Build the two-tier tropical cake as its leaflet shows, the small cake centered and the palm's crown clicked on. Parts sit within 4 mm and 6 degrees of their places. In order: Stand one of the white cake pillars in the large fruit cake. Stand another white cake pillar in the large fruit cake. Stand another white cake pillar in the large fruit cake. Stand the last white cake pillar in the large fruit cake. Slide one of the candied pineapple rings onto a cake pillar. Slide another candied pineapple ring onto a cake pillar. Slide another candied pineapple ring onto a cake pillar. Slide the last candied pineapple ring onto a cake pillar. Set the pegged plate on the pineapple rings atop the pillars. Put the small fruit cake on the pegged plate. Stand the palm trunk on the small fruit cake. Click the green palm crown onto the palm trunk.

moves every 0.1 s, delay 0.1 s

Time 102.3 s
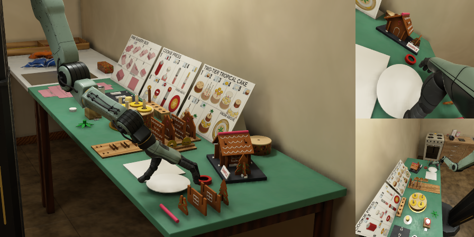C518 R493703695501600500600499499115t519462630i527650632m505650632r483651628e405625751

R499500517500509500500
R499500511500506500500
R499500505500503500500
hold
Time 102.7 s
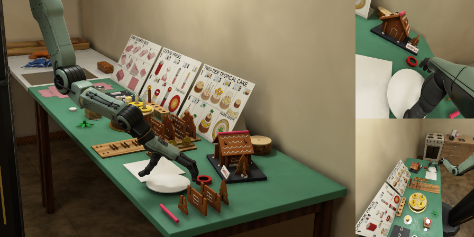C518 R493703701501600500599499489115t519462630i527650632m505650632r483651628e401629758

hold
R500507500500500500500t500501502i500498501m500498501r500498501
R500513500t500502501i500497501m500499500r500495504
R500512501t500500502i500498502m500499501r500499501
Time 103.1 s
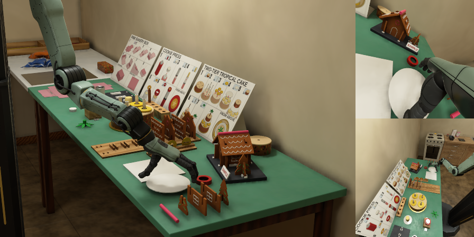C518 R493706701501600500599499489115t519463631i527648632m505649633r484649629e401628757

R500508500t500504505i500496504m500496504r500497503
R499505500r500496504
Rt500504503i500494504m500495504r500495504
Ri500496503m500496504r500496503
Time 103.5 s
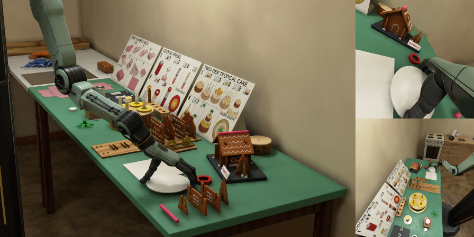C518 R493708701501600500599499489115t519467636i527644637m505645637r484644634e402628757

Rt500502501
Ri500501500
Rt500498498i500499500m500499499r500497503
Rt500501500i500496501m500498499r500495504
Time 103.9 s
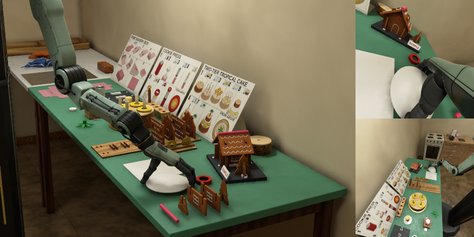C518 R493708701502600500599498489115t519469637i527643638m505643639r484642636e402628757

Rt500504502i500495502m500497500r500496503
R500501500
Rt500506503i500495503m500496503r500498501
hold
Rt500506503i500494503m500495502r500497502
Rm500495502
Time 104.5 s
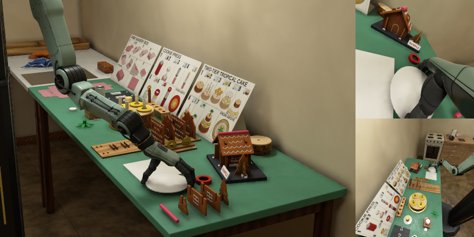C518 R493708701502600500599498489115t520471638i527640639m505641640r484636640e402628757

hold
Rt499505502r500498501
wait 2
R501495501
R501487501t497503501i500493503r501497501
R500478502
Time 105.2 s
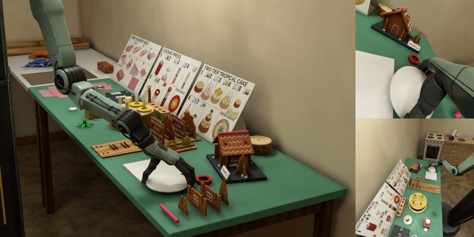C518 R493706701501600500599499489115t520472639i527641639m505642640r484636640e401629758

R500471506
R500467515
R499467525
R499470535500499500500
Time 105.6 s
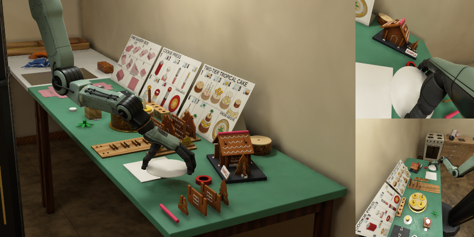C518 R493692707502600499599498489115t519472639i528641639m505642640r484636640e397631764

R499475543
R498481548
R497486550
R496489552501499501500
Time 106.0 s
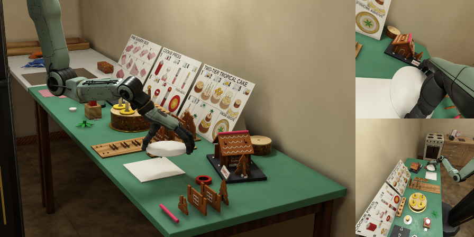C518 R492682728502600499599498489115t519472639i528641639m505642640r484636640e389635775

R495491551
R495492551501499500500
R494493552
R492492551501499500500t497502500m501494501
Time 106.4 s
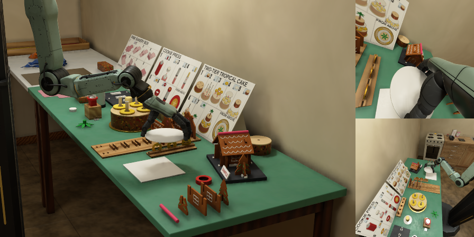C518 R490679751501600499599498490115t519472639i528641639m505642640r484636640e380636782

R491492551
R491493551501499500500
R490493550
R489492550
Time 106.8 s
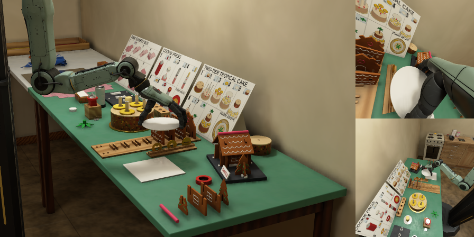C518 R486675774502600499600498491115t519472639i528641639m506642640r484636640e371636785

R488492550501499500500
R487492550
R487492549
R486493549
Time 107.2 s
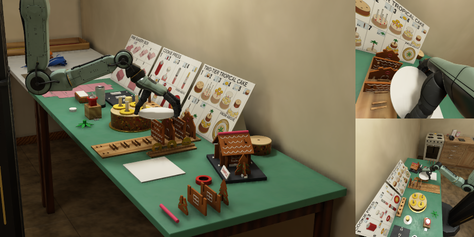C518 R480671797502600499600498491115t519472639i528641639m506642640r484636640e366636784

R484493549501499501500t498501501i499492504r500496501
R484492549
R484492549
R483492548501498500500
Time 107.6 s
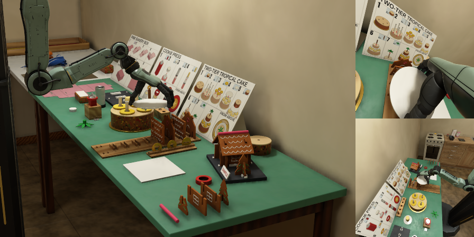C518 R473668819502600499600498492115t519471639i527640640m506641640r484635640e367636782

R481492548
R480492548
R480492548
R480493547
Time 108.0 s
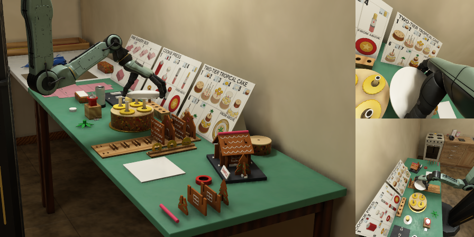C518 R464664840503600499600497493115t519471639i527640640m506641640r484635640e372636784

R479493546
R479493543
R481493539
R484497533500498502500
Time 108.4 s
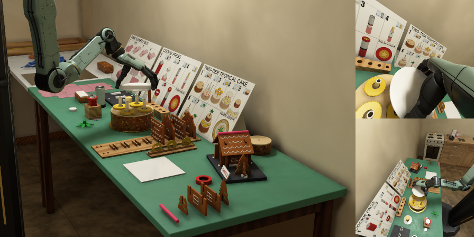C518 R455661859503600499600497493115t519471639i527640640m506641640r484635640e377636791

R487501526t499502500i500494502
R491505517
R495507510
R498505504
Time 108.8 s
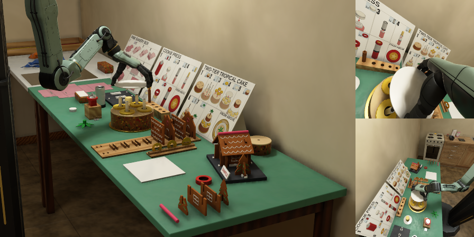C518 R451663868502600499600498495115t520471639i528640640m506641640r484635640e379636796

R500501501501500500500
hold
R500500499
R500501499
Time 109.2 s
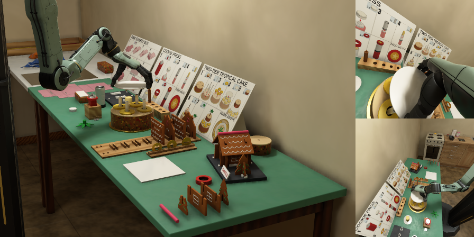C518 R451664868502600500600498495115t520471639i528640640m506641640r484635640e379636795

R500508500
R500515499501500500500
R500519499
R501519499
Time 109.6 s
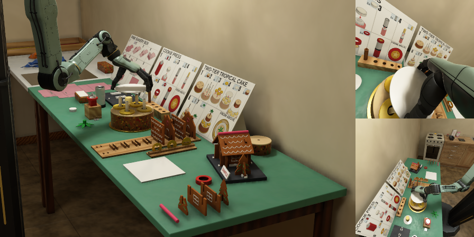C518 R451670868501600500600499495115t520471639i528640640m506641640r484635640e378636793

R501516499
R500511499
R500509500
R500508500t497502501m500495502r501497501
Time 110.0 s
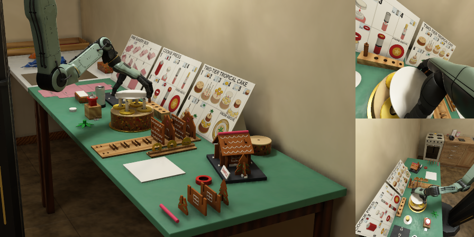C518 R451676868501600500600499495115t520471639i528640640m506641640r484635640e377636792

R500504500501500500500
hold
hold
hold
R500503500
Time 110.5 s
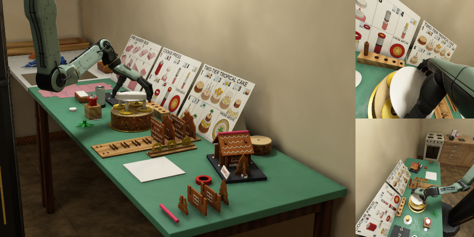C518 R451677868501600501600499495115t519471639i528640640m506641640r484635640e377636791

R500505500
R500503499
hold
hold
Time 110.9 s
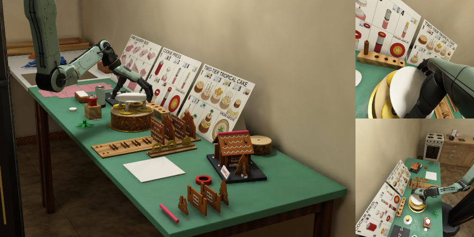C518 R451678868501600501600499495115t519471639i528640640m506641640r484635640e376636791

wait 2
R500501500t498501500i500497501m500498500r500499501
R500502500t500499500i500501500m500501500r500501500
hold
Rt499499499i500500499m500500499r500500499
R500501500t499499499i500500499m500500499r500501499
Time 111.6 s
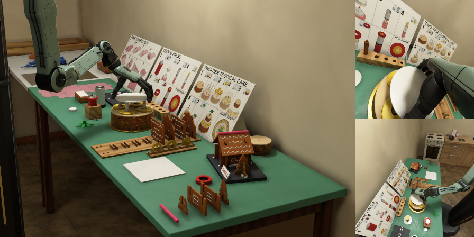C518 R451678868502600501600499495115t519470639i528642639m506643640r484637640e376636791

Rt498498498i500501498m500501498r500502498
Rt498495496i500506495m500505495r500506495
Rt499492490i500509493m500508493r500511491
Rt502495493i499507495m500506495r500508493
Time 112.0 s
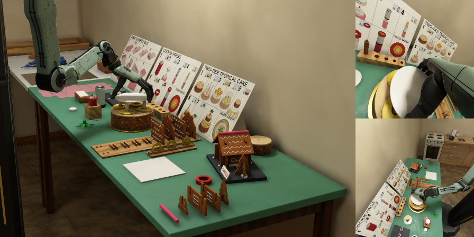C518 R451679868501600501600499494115t517465635i528645635m506646636r484641636e376636791

Ri499502498r500508494
R500498500t502501500
R500488500
R501478499
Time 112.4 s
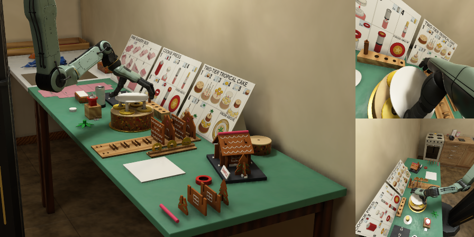C518 R451678868501600501600499495115t519462630i527649632m506650632r484651629e377636791

R510472494
R521471487
R530475480
R536479476499499500500
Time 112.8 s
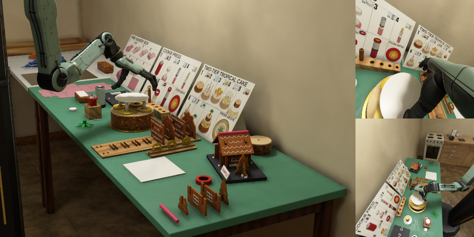C518 R457665864501600502600499495115t519462630i527649632m506650632r484651628e379636793

R538482475
R535486477
R525496483
R516504490
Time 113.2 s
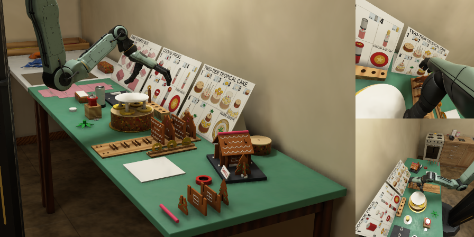C518 R473659853501600501600499496115t519462630i527649632m506650632r484651628e384635795

R507504495
hold
hold
hold
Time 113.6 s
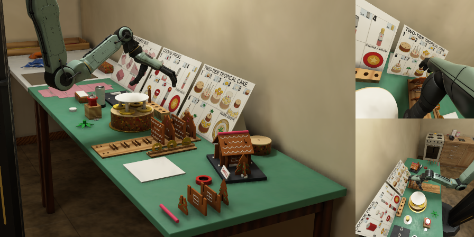C518 R476660851501600501600499496115t519462630i527649632m506650632r484651628e384635795

B501500500
B508500496
B520500490
B533500483
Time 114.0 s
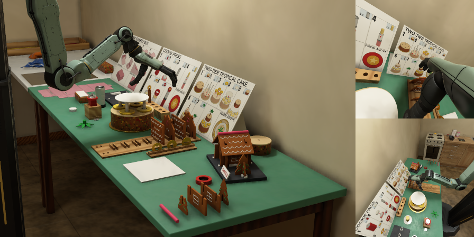C518 R478659850502600501600498495115t519462630i527649632m506650632r484651628e388635795

R505503501 B543499479
R505503500 B548499476
B548499477
B543499479
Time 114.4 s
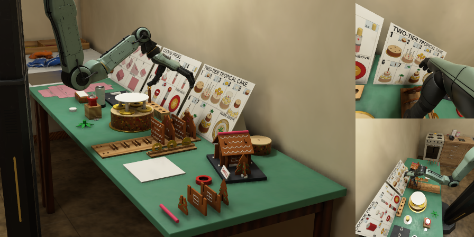C518 R503661846501600501599499488115t519462630i527649632m506650632r484651628e409635797

B534499483
R497498500 B521500490
hold
hold
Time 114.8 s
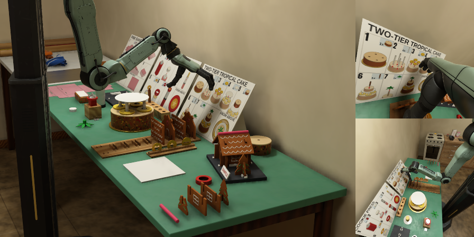C518 R518661842501600501599499484115t519462630i527649632m506650632r484651628e420635797

hold
hold
hold
R503496492
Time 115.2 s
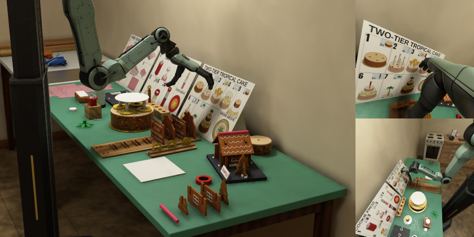C518 R516660842502600501599498484115t519462630i527649632m506650632r484651628e419635797

R501491482
R501495469
R504502458500499500500
R509508452
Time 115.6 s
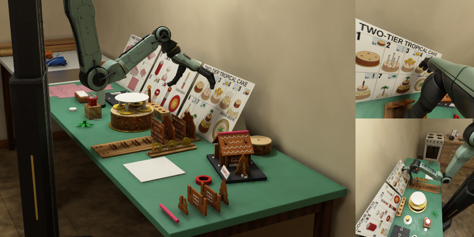C518 R517658832501600501599499484115t519462630i527649632m506650632r484651628e416636793

R513511452
R516513453499500500500
R519513454
R524514457499500500500
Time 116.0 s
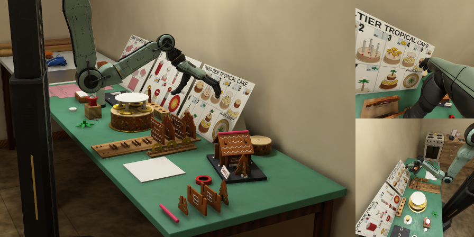C518 R524663810501600501599500485115t519462630i527649632m506650632r484651628e415636790

R529514460
R534514464499499499500
R538515468
R542515474
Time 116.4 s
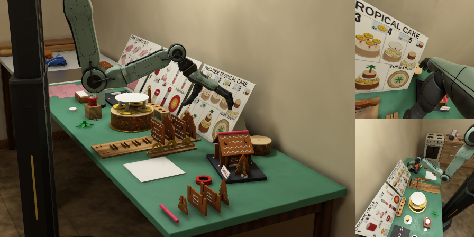C518 R537670793500600501599500487115t519462630i527649632m506650632r484651628e425635789

R545514480499500500500
R548513485
R550512490
R549511495500499499500
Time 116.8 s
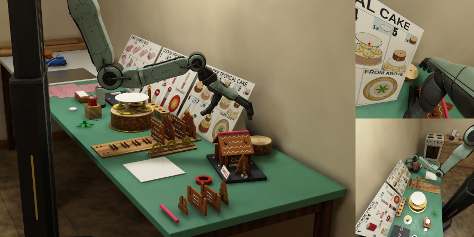C518 R557676784499600500599501487115t519462630i527649632m506650632r484651628e444629787

R547510498
R543510501
R540510504
R533511505
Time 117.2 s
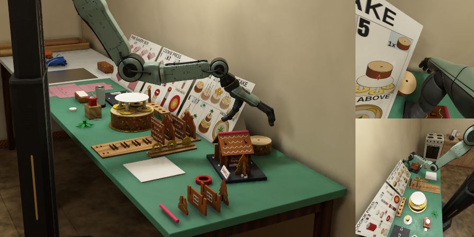C518 R577681782498600501599502488115t519462630i527649632m506650632r484651628e463619786

R523513504499499498500
R513511504
R505505503
hold
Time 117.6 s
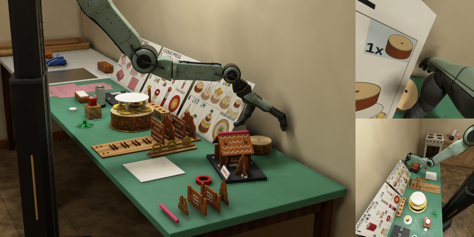C518 R586686783499600500599501489115t519462630i527649632m506650632r484651628e471614786

hold
R500499501500500500500
hold
R501500501t500502502i501498503m500499501r500499500
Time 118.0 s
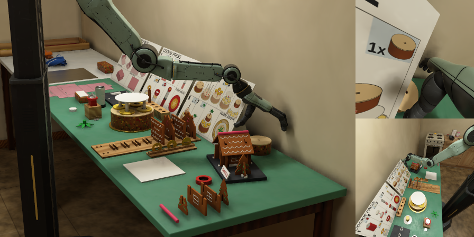C518 R586686783500600500599500489115t519462630i527649632m506650632r484651628e471614786

Rt502508509i502490510m501494506r499477508
Rt503514513i503485513m502485512r499428501
Rt501519513i503479513m502481514r502407468
Rt499516509m502483511r504431446
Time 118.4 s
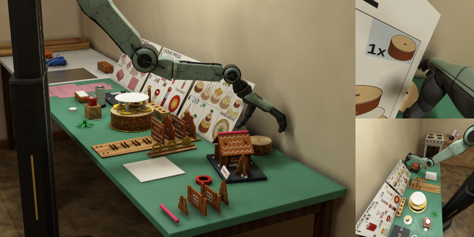C518 R586686783500600500599500489115t522473641i530638643m507640642r483596635e471614786

Rm501489506r503472458
hold
Ri500499501r500499493
Rt499500500
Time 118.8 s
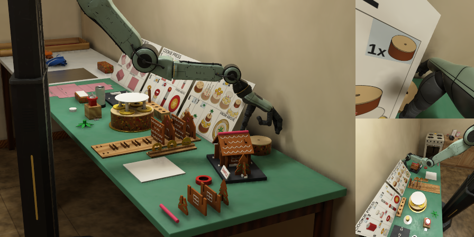C518 R586686783500600500599500489115t520487647i531626649m508626650r486548584e471614786

hold
R500502500t499504501i500495501m500498500
R499508500500496500500t500501501i500498501m500499500
R499515501500493500500t500505501i500499500m500497500r500500498
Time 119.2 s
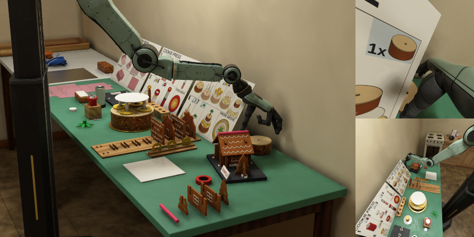C518 R586687784500600500599500490115t519489648i531622650m508625650r486548580e471614786

R500518500500495500500t500502501i500499500m500499500r500500499
R500519500500497500500i500499500
R500518500t500505501i500497501m500498500r500500499
R500514500t500499500i500498500r500500501
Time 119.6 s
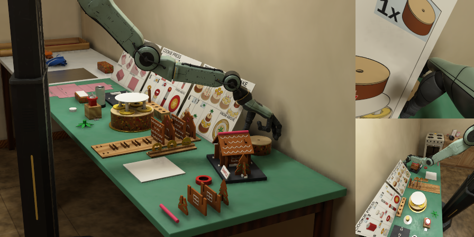C518 R586695784499600500600501497112t519492649i531622650m508623650r486548579e474611785

R500510500t500502500i500496500m500495500
R499507500t500499500m500495500
Ri500496500m500495500
Ri500496500m500495500
